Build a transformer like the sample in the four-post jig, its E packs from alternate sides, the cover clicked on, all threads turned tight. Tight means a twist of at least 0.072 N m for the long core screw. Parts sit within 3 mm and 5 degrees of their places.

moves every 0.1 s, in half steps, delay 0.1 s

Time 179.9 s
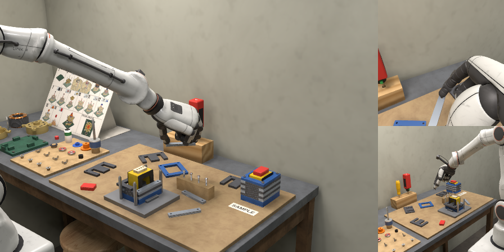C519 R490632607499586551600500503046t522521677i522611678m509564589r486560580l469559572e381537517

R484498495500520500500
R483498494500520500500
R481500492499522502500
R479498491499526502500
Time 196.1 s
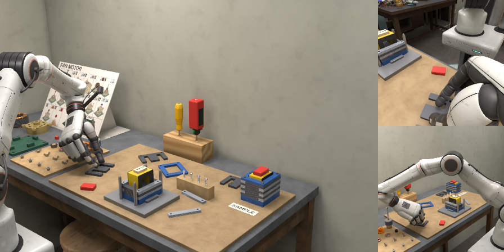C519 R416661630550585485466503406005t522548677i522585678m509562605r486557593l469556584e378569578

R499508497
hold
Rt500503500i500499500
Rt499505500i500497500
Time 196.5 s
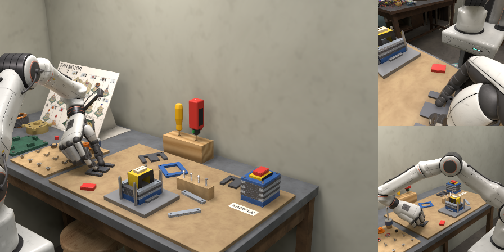C519 R416663630551585484466503406005t522547676i522584678m509562605r486557594l470556585e378570579

R501502498
Rt499505500i500496500
Rt499505500i500495500
Rt499505500i500495500
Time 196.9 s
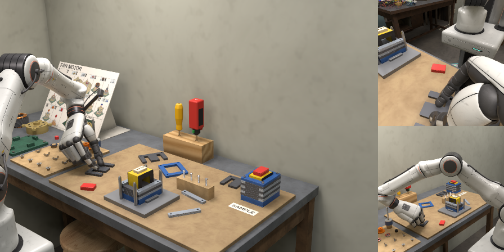C519 R416663630551585484466503406000t522551677i523583678m509562605r486557594l470556585e378570579

Rt499501500i500499500
Rt500508497i501492497m500500498r500500499l500500499
Rt501515494i503485494m500499495r500500496l500500496
Rt501521492i503480492l501500496
Rm500500495r500500496l501501496
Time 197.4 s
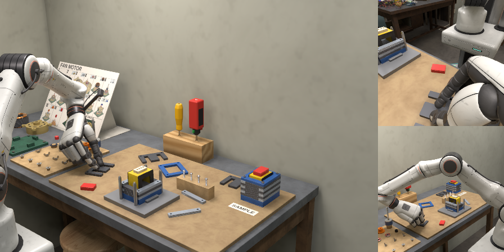C519 R416663630551585484466503406000t522553677i523581678m509562603r486557592l470556583e378570579

Rm500500495r500500496l501501496
Rr500500496
Rm500500496r499501496l500501497
Rm500500496r499501496l500501497
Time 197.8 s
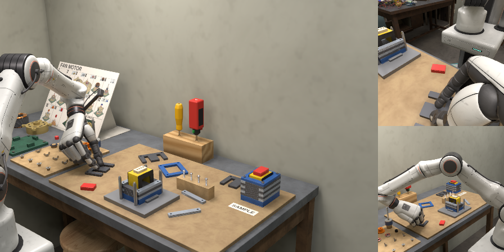C519 R416663630551585484466503406000t522553677i523581678m509562597r486557586l470557578e378570579

hold
R501498498m500500496r500501496l500501497
R502494497
R509484489502494504500t501518494i503483494m500501497r500502498l500501498
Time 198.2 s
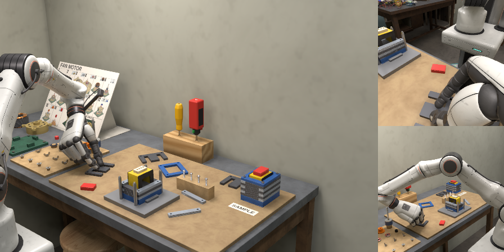C519 R416663630550585484466503406000t522553677i523581678m509562593r486558582l469558575e378570579

R518474476503486509500t501512496i502489496m500502498r500502498l500501498
R535454454505474515500t502514496i502487496m500502498l500501499
R553436434504462519500t503516495i502485495r499502499
R563426422503456521500t503518494i503482494
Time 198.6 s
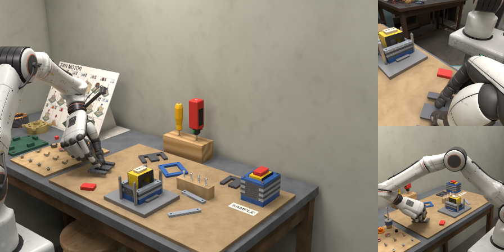C519 R420659625546588491476503403000t520553677i523581678m509564589r486560579l469560572e379562572

R568426418499452521500t503520493i503480493
R573424414498448518500i503480492
R576426409496446514500
R579430404496442507500
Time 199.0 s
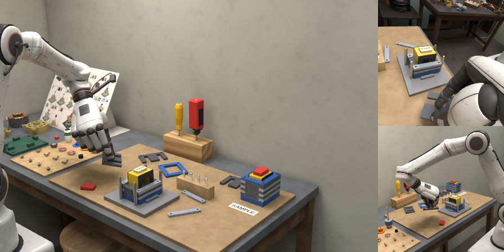C519 R434644610532594508512504401000t519553677i522581679m509564589r485561579l469560572e379544546

R579440404496442502500
R583456399496440499500
R588476395497436498500
R585488398498438496500
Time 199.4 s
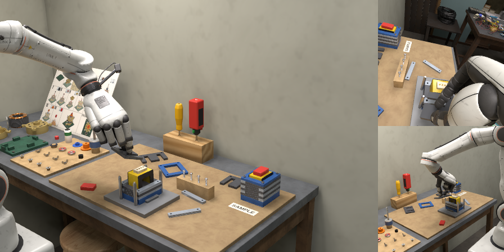C519 R450633590521596519553505416000t519553677i523581678m509564589r485561579l469560572e372536517

R573492409498446496500
R567494419498450496500
R559496431498454496500
R549496443498458496500
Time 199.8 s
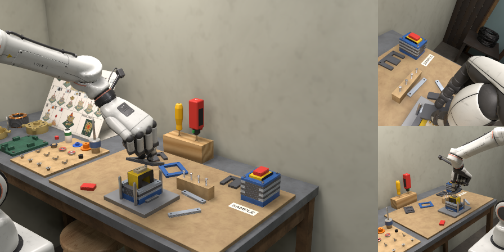C519 R468632570510596527586505450000t519553677i523581678m509564589r485561579l469560572e357537500

R541496452498458496500
R530494465499462497500
R520494477499464497500
R513494487499466497500
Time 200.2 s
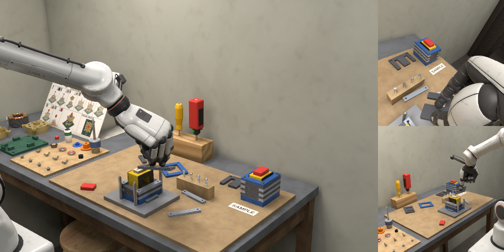C519 R475632561502596529598504478000t519553677i523581678m509564589r485561579l469560572e353537502

R510496492499466497500
R507498497499466497500
R504498498500466500500
R504496498500466500500
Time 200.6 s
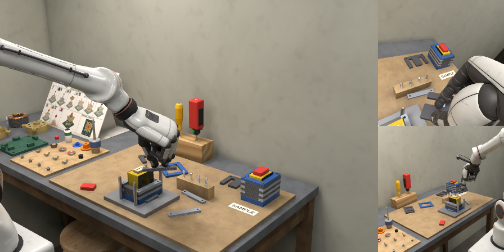C519 R476632560497596528600503501000t519553677i523581678m509564589r485561579l469560572e354537504

R504498498503464499500
R503502499504464501500
R504504501508464503500
R504512501511462505500
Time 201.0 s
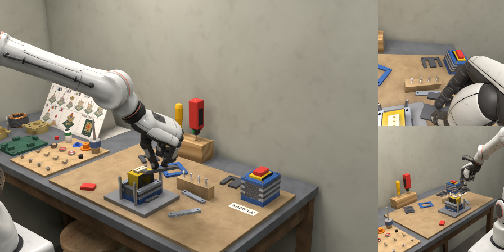C519 R477632560488596526595503531000t519553677i523581678m509564589r485561579l469560572e361536508

R504522498513460506500
R504534498516458508500
R507548497518454512500
R508558498519456515500
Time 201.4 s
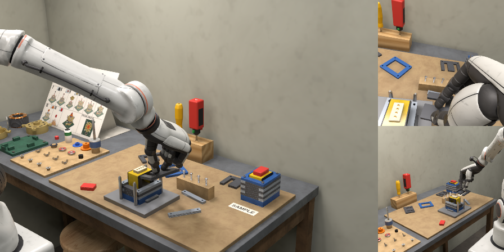C519 R477636560478593529583503555000t519553677i523581678m509564589r485561579l469560572e373536510

R506548499517466514500
R503532499512480510500
R498512499504492505500
hold
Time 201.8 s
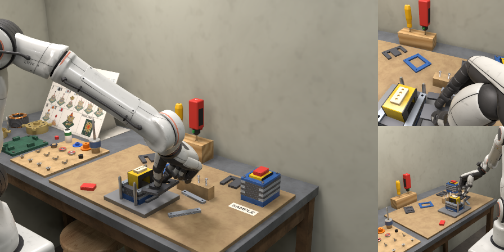C519 R478646560462587532566502575000t519553677i523581678m509564589r485561579l469560572e395540510

R497496501500500500500
hold
R500498500500502500500
R494500506501510506500t504519493i503482493
